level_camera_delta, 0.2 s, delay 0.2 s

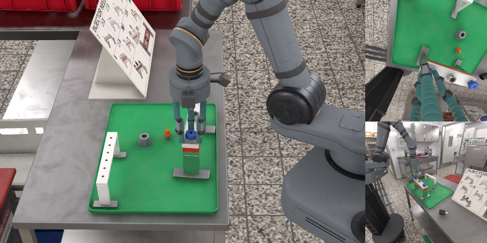R -6 942 1093, -1 100 1, -83 -1 55, 37. Camera 1090, -2 63 77, 100 3 0

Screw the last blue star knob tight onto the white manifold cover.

R500500500500464500481
